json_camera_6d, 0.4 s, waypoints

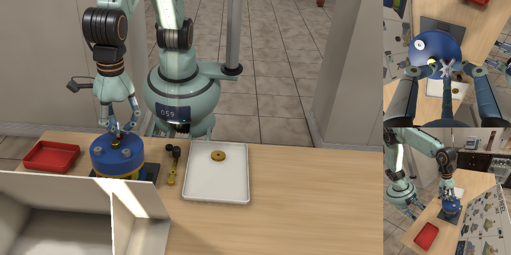R -181 -3 875, -1 82 57, 41 -51 76, 25, tips 0 -20 147, 18 11 147, -18 11 146. Base. Camera 661, 0 -82 -57
{"arm": {"position": [-0.181, -0.003, 0.875], "rotation": [-0.914, -0.241, 0.327, 0.406, -0.515, 0.755], "gripper": 0.025, "thumb": [0.000, -0.020, 0.147], "index": [0.018, 0.011, 0.147], "middle": [-0.018, 0.011, 0.146]}, "base": [0.000, 0.000, 0.000]}

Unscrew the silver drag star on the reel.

{"arm": {"position": [-0.181, -0.011, 0.870], "rotation": [-0.588, -0.468, 0.660, 0.809, -0.326, 0.490], "gripper": 0.035, "thumb": [0.000, -0.025, 0.147], "index": [0.023, 0.013, 0.147], "middle": [-0.022, 0.013, 0.146]}, "base": [-0.001, 0.000, 0.000]}
